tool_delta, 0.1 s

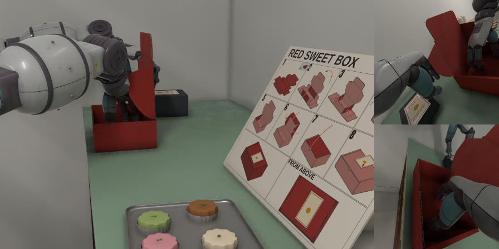R -178 295 1040, 0 100 0, 28 -1 96, 79, tips 21 7 154, 30 107 155, 6 107 154. L -139 203 1276, 35 91 -23, -78 42 47, 21, tips 21 -37 153, 30 -79 154, 5 -80 154. Base. Camera 318, 0 25 97, 100 0 0

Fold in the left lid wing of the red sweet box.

R501498515502500500501t500500500i499501500m500500500 L504495505500499500501t500500500i500500500m500500500 B500500500
